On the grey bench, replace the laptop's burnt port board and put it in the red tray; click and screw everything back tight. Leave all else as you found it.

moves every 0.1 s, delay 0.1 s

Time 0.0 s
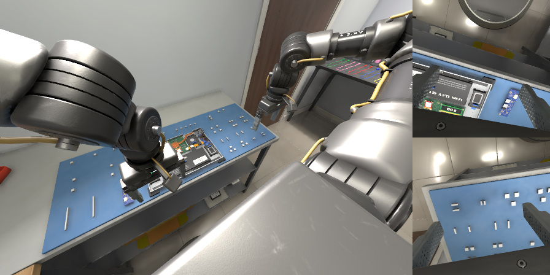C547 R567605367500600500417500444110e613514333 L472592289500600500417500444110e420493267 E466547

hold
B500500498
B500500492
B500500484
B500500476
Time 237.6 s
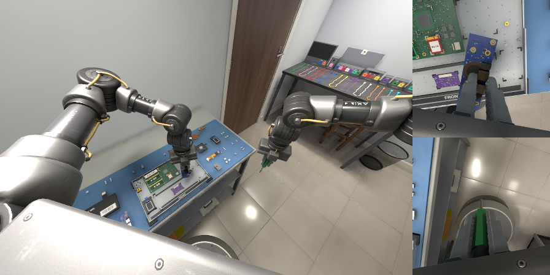C548 R567634331500600500592500462016e617542297 L477648334500600501596500526013e427552345 E514548

B500500554
L501500500 B500500547
B500500537
R501500499 B500500528
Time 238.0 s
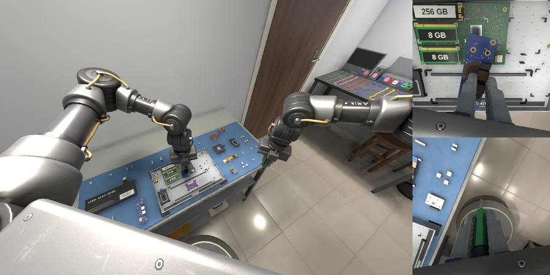C548 R567634331500600500592500462016e616542299 L477648334500600501596500527013e426552345 E514548

B500500516
R502500499 L502500500 B500500507
hold
L502499499
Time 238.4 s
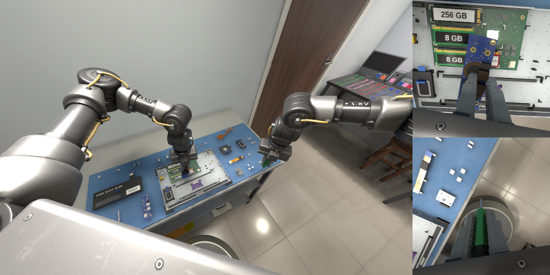C548 R568634331500600500592500462016e615542300 L478648334500600501596500526013e425552343 E514548

hold
hold
hold
L494500500500499500500
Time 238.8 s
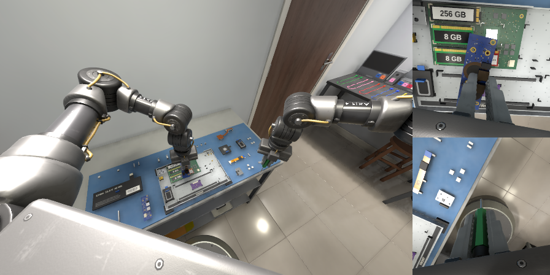C548 R568634331500600500592500462016e615542300 L478648334500600501596500526013e425552344 E514548

L487499501500497500500
L475499502501493501500
L463499504501490501500
L452499505501488501500
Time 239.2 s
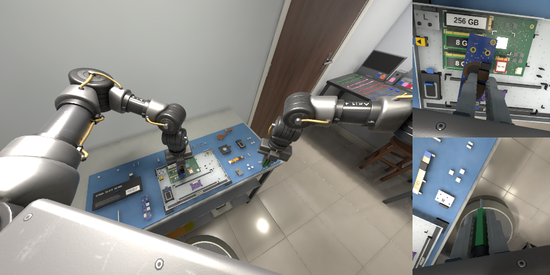C548 R568634331500600500592500462016e614542300 L470648335499600501594501533013e419552342 E514548

L445499505501487501500
L443498504502486502500e450496479
L443498505502486502500e451493476
L444498505502486502500
